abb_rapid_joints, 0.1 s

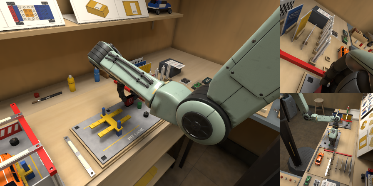R joints 43 12 86 -39 -102 96, 328 -416 872, 0 -5 -100, -82 -56 3, 31, tips 20 31 148, 31 83 151, 8 78 149, -13 52 68. Torso joints 763. Base. Camera 326 148 1292, -6 -82 -57, -100 2 8
MoveAbsJ [43.3,12.0,85.9,-39.1,-101.9,96.1], vmax, fine, tool0;
g_MoveTo 31.0;
Set_thumb [19.7,30.8,148.5];
Set_index [31.0,83.4,150.6];
Set_middle [8.1,78.4,149.0];
Set_ring [-13.4,52.2,67.7];
Set_torso [762.6];
Set_base [0.0,0.0,0.0];

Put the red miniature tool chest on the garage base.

MoveAbsJ [43.3,12.2,85.5,-39.1,-102.0,96.1], vmax, fine, tool0;
g_MoveTo 15.9;
Set_thumb [22.7,42.2,146.2];
Set_index [28.8,70.3,147.6];
Set_middle [8.4,79.5,149.5];
Set_ring [-13.4,52.3,67.7];
